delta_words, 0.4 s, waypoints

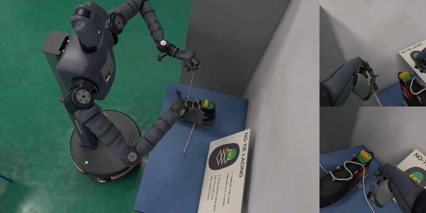R 236 1494 763, 2 99 13, 99 -3 11, 4, tips 17 33 106, 18 61 108, 6 43 74, -10 40 66, -21 39 60. L 243 1385 997, 59 64 -49, -65 74 18, 0, tips 18 -37 106, 20 -52 108, 6 -44 68, -10 -41 60, -22 -40 55. Base. Camera 1637, 3 87 49, 100 -4 0

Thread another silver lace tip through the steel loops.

R right 0t500500500i500500500m500500500r500500500l501500499 L right 9 down 74 near 35 tipnear 1 cw 4 tipright 1t500497499i500503498m500500500r500500500l500500500 B500500500
